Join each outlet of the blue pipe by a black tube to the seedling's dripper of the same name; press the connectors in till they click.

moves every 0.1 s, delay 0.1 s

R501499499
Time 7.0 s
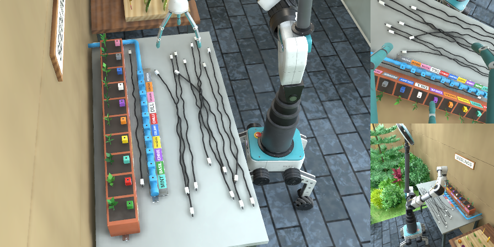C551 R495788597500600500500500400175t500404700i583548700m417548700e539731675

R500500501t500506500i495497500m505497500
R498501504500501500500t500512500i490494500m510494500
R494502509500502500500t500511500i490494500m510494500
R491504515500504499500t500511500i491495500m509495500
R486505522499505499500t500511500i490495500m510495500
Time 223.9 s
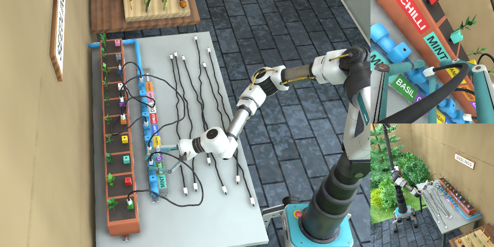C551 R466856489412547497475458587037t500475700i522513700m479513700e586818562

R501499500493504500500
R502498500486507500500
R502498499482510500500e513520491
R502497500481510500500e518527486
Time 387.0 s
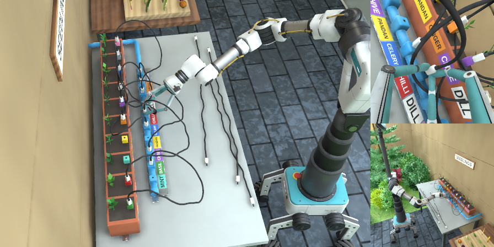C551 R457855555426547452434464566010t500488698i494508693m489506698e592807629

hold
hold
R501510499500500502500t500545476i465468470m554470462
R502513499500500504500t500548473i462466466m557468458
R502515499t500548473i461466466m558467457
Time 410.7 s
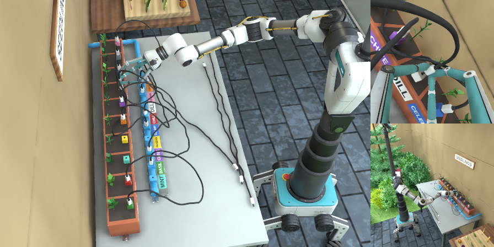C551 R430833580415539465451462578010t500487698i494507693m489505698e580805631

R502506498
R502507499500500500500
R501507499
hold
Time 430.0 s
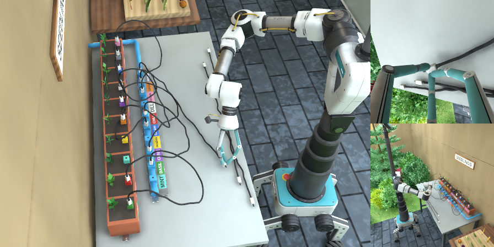C551 R540864494490583445557550565010t500488698i493508693m489505699e565789620

R498514501t500523491i490483492m531484484
R500513500
R501508500
R502504499501500500500
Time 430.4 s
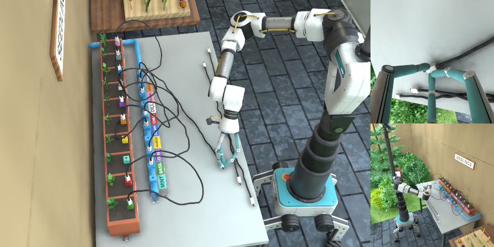C551 R539868495485584448560549563010t500488698i494508693m489505699e564790618

Rt500526490i487482491m534483483
Rt500529488i484480488m538481480
Rt500532486i480478485m542479476
Rt500534484i478477483m543478474
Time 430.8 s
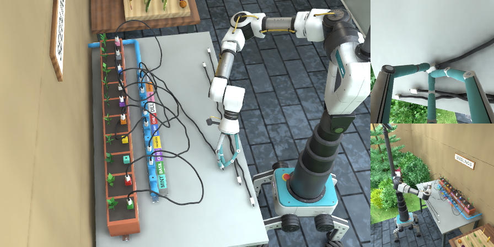C551 R539868495485584448560549563010t500488698i493507693m489505699e564790618

Rt500530487i483479487m539480478
Rt500522492i492484494m530486486
Rt500516495i499488498m523490490
R501501500t500512497i503491500m519493493
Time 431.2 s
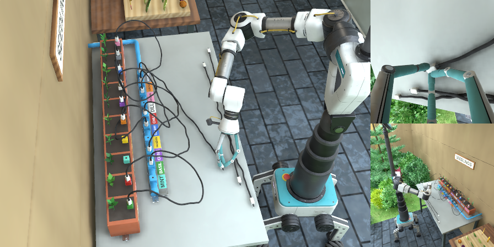C551 R539868495485584448560549563010t500488698i493507693m488505699e564790618

Rt500510497i506493501m515495494
Rt500509498i508494503m512497496
Rt500508498i508495503m508497497
Rt500507498i509496503m506497497
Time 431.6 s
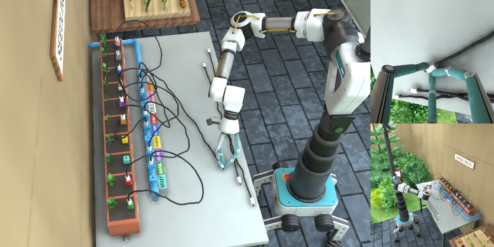C551 R539868495485584448560549563010t500486699i496508694m490506699e564790618

Rt500506498i509497503m505497498
Ri509498503m504497498
Rt500505499i506498502m502498500
Rt500504499i503498501
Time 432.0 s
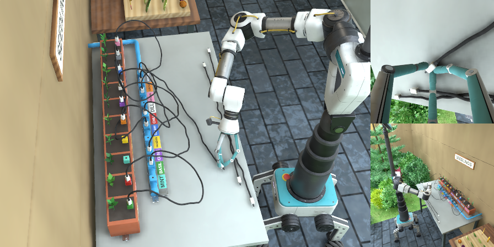C551 R539869495485584448560549563011t500485700i503509697m491506698e564790618

Rt500501500i500499500m500499500
Rt500500499i499500500m499500500
Rt500499500i500500499m498501500
Rt500499500i502501500
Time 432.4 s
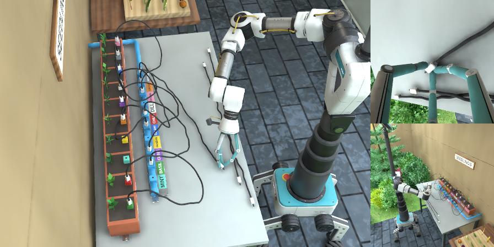C551 R539869495485584448560549563012t500483700i503509697m491507699e564790618

Rt500498500i503501500m497501500
Rt500494500i508503501m494503500
Rt500493499i514504502m491505500
Ri517504503
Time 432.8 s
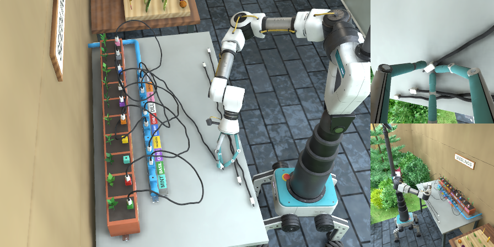C551 R539869495485584448560549563022t500478700i507510696m485509699e564790618

Rt500499500i518504504m495502501
Ri517505503m498500500
Ri516506504m499500500
Ri515508504
